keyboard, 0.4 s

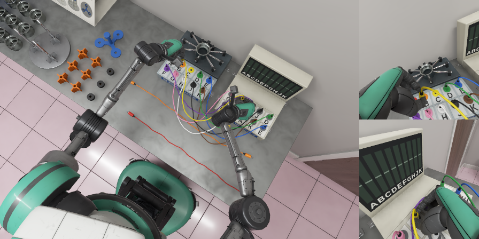R 273 978 306, 7 78 62, 98 5 -18, 3, tips 15 33 125, 16 56 126, 7 45 63, -10 43 56, -22 41 51. L 1 870 435, 24 97 -10, -46 2 -89, 2, tips 16 -35 124, 16 -59 125, 7 -45 62, -10 -42 56, -22 -42 51. Base. Camera 1877, 0 98 22, 100 0 0

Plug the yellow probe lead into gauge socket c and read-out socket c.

R> x3 L> d36 f58 w21 k8 q1 l15 x2
